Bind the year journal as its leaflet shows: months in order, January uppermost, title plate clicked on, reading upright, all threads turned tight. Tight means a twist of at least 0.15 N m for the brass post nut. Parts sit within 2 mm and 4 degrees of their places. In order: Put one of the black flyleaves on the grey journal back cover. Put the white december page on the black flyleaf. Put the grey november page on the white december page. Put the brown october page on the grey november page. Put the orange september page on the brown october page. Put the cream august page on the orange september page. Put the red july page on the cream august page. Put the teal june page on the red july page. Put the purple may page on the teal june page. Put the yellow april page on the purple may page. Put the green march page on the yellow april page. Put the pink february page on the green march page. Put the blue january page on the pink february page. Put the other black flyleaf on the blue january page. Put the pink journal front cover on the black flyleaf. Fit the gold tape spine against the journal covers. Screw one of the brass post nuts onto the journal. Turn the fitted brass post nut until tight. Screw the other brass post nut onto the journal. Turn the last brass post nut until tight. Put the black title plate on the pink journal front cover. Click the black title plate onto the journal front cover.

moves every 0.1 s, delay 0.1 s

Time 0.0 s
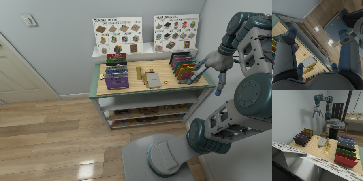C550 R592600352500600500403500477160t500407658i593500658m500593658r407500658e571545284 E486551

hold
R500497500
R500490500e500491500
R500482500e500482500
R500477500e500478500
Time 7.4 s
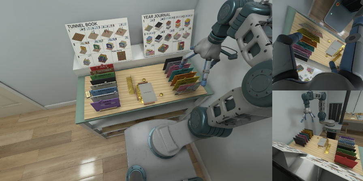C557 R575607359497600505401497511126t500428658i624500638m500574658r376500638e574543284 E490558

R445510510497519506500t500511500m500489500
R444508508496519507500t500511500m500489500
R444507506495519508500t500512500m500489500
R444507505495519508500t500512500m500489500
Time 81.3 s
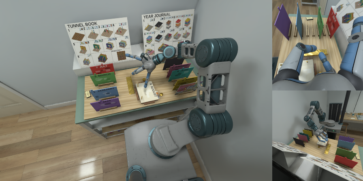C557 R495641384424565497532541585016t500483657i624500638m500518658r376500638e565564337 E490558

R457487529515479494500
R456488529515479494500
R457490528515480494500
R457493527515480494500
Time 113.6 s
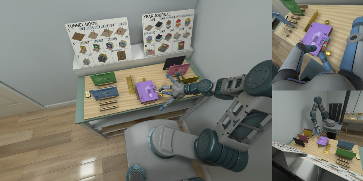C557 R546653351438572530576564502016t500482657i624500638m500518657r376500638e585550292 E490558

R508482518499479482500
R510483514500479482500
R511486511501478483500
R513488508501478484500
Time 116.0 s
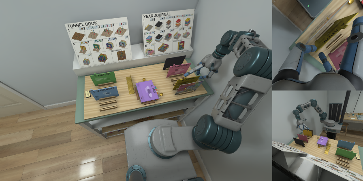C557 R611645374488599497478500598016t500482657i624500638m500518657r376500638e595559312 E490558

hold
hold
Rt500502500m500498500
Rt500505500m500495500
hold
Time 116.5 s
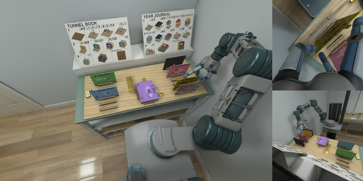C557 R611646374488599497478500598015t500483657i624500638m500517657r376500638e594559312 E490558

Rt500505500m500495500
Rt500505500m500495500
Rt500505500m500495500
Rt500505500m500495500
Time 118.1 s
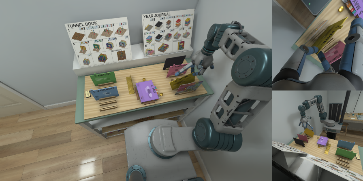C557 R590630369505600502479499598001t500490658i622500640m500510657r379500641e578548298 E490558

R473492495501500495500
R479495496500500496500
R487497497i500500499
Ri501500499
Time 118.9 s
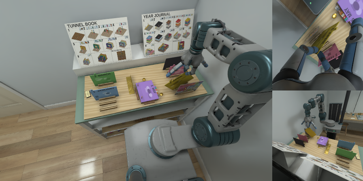C557 R579627367512599503479500598001t500490658i621500641m500510657r380500641e574546295 E490558

R490484498t500519488i494500504m500473481r506500504
R486478497500501503500t500526481i493500505m500462468r507500505
R486478497499504507500t500526481i493500505m500462468r507500505
R486482497498511509500i493500505m500463468r507500505
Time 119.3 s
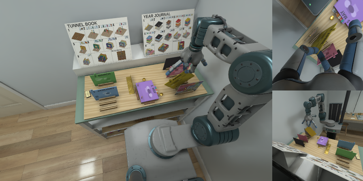C557 R575620366509600503481499598000t500493656i615500645m500508656r385500646e574545293 E490558

R484487497498518509500i493500505r507500505
R481490497499523508500i493500505r507500505e505505499
R481490496499525507500i493500504r507500504
R480491495499525507500i492500504r507500504
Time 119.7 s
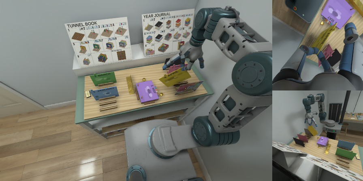C557 R567613365498600500508500600000t500493656i607500651m500508656r393500651e575545293 E490558

R480492496498524507500i493500504
R480495495498524508500i494500503r505500503
R481498494497524509500
R481502493496523511500
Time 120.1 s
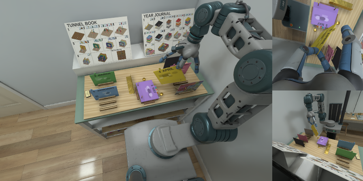C557 R558610363489599501542504590000t500493656i600500655m500508656r399500655e576544293 E490558

R483506493495521514500
R485511492495519516500
R486514491495518518500e509499496
R488517490494517519500e511500495
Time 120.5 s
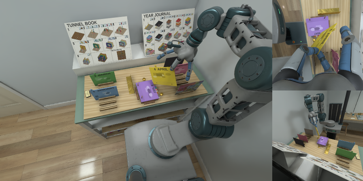C557 R551613360470595501565519573000t500493656i598500655m500508656r401500656e577544293 E490558

R490520489494516520500
R492524490495514522500
R493526490495512523500
R495527490495512523500
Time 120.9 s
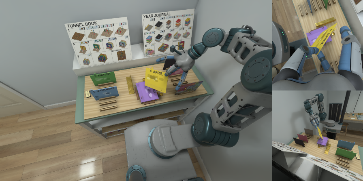C557 R546622356444583504570545556000t500493656i598500655m500508656r401500656e582546293 E490558

R495528490495512523500
R495528490496512523500
R496527490496512523500
R496527490495512522500
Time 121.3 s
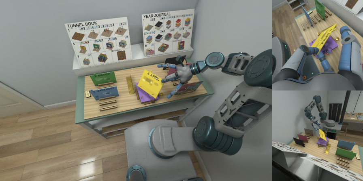C557 R543633352421561510559569541000t500493656i598500655m500508656r401500656e592552300 E490558

R496527490494513521500
R497526490493514521500e533537517
R497525490493514520500e532544514
R498523491492514517500
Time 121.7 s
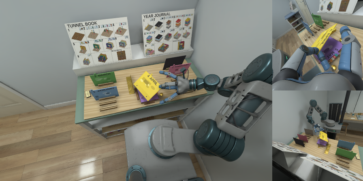C557 R541644348409535523540588524000t500493656i598500655m500508656r401500656e605568307 E490558

R498519493492513515500
R499515494493512512500
R500511495494510510500
R500507497495506506500
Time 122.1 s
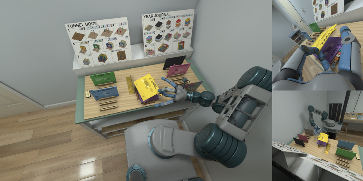C557 R540652345409519537524597509000t500493656i598500655m500508656r401500656e614582310 E490558

hold
hold
R499502499501502500500
R498505499502505501500
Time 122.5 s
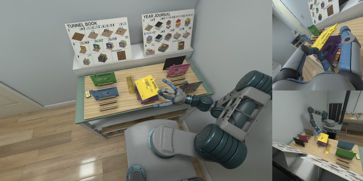C557 R540653345410517540520598505000t500493656i598500655m500508656r401500656e615584310 E490558

R498507499502506501500
R499507499502505501500
R499506499
R499505500
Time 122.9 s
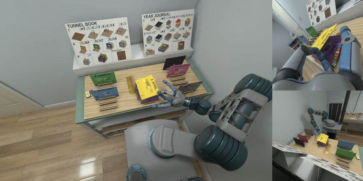C557 R540656345413514547519598506000t500493656i598500655m500508656r401500656e616590309 E490558

R499505500
R500505500
R501504500
R500504500
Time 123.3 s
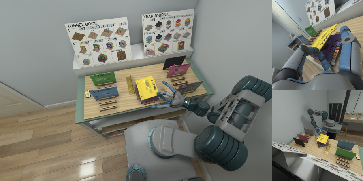C557 R539658345413514547519598506000t500493656i598500655m500508656r401500656e617592310 E490558

R500503500
hold
hold
hold
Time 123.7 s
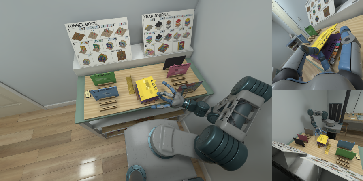C557 R539659345413514547519598506000t500493656i598500655m500508656r401500656e617593310 E490558

R500501500t500520486i498500501m500468475
R500503501500500499500t500515491m500476483
R501506501501500496500t500511494m500482488
R500507500502500493500t500508496m500485491
R500505500t500507497m500488493
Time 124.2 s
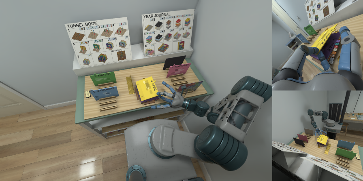C557 R540661345414517547523597507000t500492656i597500656m500508656r401500656e616592310 E490558

R500502500501500498500t500506497m500490494
Rt500505497i501500500m500491495r499500499
Rt500504498m500492496
Rt500503498m500494497
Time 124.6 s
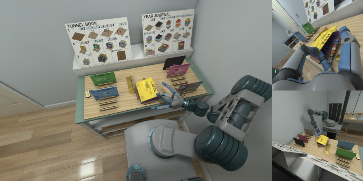C557 R540662345414520548526596508000t500491657i597500656m500509657r401500655e616592310 E490558

R500500500499500498500t500501500i499500500m500498499r500500501
R500499500497500496500t500499500m500501500
R499499500495500492500t500497500m500503500r501500501
R500500500494500488500t500495500m500505500r501500500e479463492
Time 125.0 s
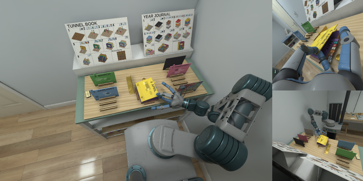C557 R540662345415524547530595505001t500490657i596500656m500510657r400500656e614585310 E490558

R502500498493500487500t500492500i513500493m500507500r491500494e474460485
R505499495493500487500t500494500i518500490r483500488
R508498495494500489500r484500489e481466480
R509498494495500491500i514500491r486500490e483475478
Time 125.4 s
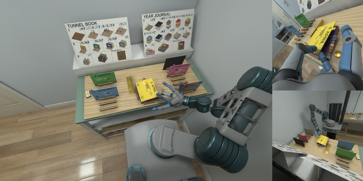C557 R541662344422544544547588496015t500483657i608500650m500517657r391500649e604570303 E490558

R508497493496500491500i512500491r489500492e484478481
R505496497497498491500i510500492e483477485
R492492509501490493500r495500496e480485498
R479487519507481494500e480492515
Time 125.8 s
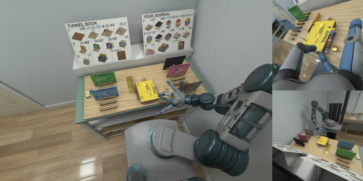C557 R544661342427556539558581493016t500482657i622500640m500518657r378500640e597561298 E490558

R470486525510476495500i502500498e479496522
R467487526512476495500i501500499r499500499e479496526
R466487525513477495500e479495526
R465487525513477495500
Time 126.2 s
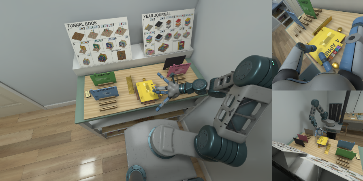C557 R531654352421557522561575526016t500482657i624500638m500518657r376500639e588558309 E490558

R463487524513477495500
R462488524513478495500
R461489524514479495500
R461489523514479495500
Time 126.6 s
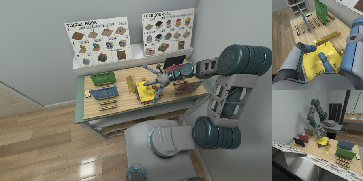C557 R515649362421561506552562559016t500482657i624500638m500518657r376500638e578558319 E490558

R461488523514478495500
R460487523514478495500
R459486522515479495500
R459486521515479495500
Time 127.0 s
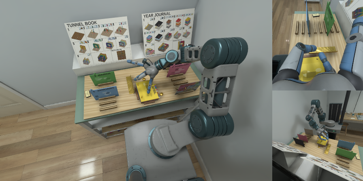C557 R499644372426568494533543584016t500482657i624500638m500518657r376500638e567559329 E490558

R459485519515479495500
R458485519515479496500e472506519
R458484517516480496500e472507516
R458485515516480496500
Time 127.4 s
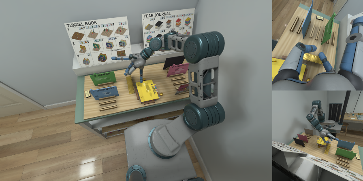C557 R481638380435575487505521598016t500482657i624500638m500518657r376500638e554562338 E490558

R459491514515481497500
R462500512513484497500
R474514505508491498500
R484525500
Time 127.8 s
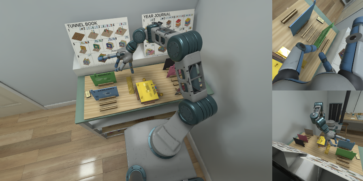C557 R465636386442581487480501598016t500482657i624500638m500518657r376500638e542566345 E490558

R492526498
R495521499
R497511499
hold
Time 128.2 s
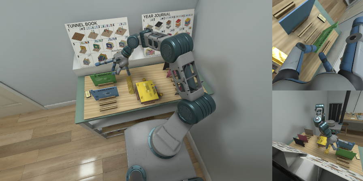C557 R461646385443581487479500598016t500482657i624500638m500518657r376500638e540569346 E490558

hold
hold
Rt500504500m500495500
hold
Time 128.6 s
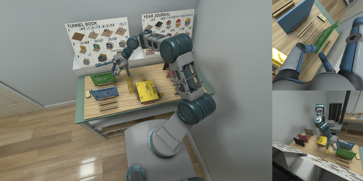C557 R461647385442581488479500598015t500483657i624500638m500517657r376500638e540569346 E490558

Rt500504500
Rt500504500m500495500
Rt500504500m500495500
Rt500504500m500495500
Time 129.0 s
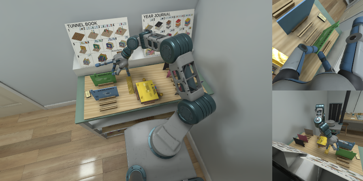C557 R461647385442581488479500598004t500488657i624500638m500511658r376500638e540569346 E490558

Rt500504500m500495500
Rt500501500m500499499
Rt500510494i497500503m500484490r502500501
Rt500520486i494500505m500469476r505500504
R500498500t500526480i493500506m500461466r507500506
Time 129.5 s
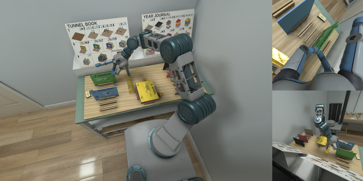C557 R461647385442581488479500598000t500491657i623500639m500508657r377500639e540569346 E490558

R503490501i493500506r507500505
R507480502t500524482i493500505r507500505
R516472504500500501500i493500505r507500505e513493497
R526471506499500503500i493500505r507500505e520495499
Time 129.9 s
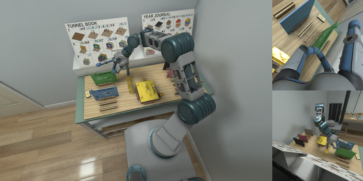C557 R463641386442581488479500598000t500492656i614500646m500507656r385500645e543566345 E490558

R537483505494503505500i493500505r507500505
R542497503488507507500t500524483i493500505r507500505
R537505499484510508500r507500504
R529507494482511507500i498500501r508500504
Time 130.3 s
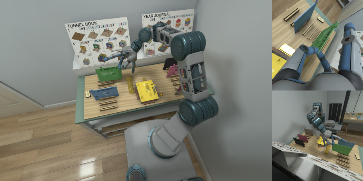C557 R478635387435574484486509599000t500492656i607500652m500507656r393500651e554566346 E490558

R522507492481512507500i502500499r507500504
R519507491480513507500r506500503
R520506490480513506500i500500499
R521506489481513506500i501500499
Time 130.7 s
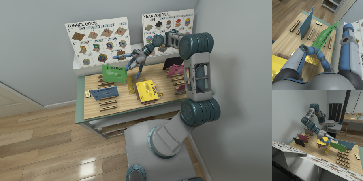C557 R488637383424562478502536593000t500492656i607500651m500507656r401500655e562569348 E490558

R522507486482514507500
R525507484483515507500i496500502
R527506482484516507500e527505487
R528506481484516507500e528505484
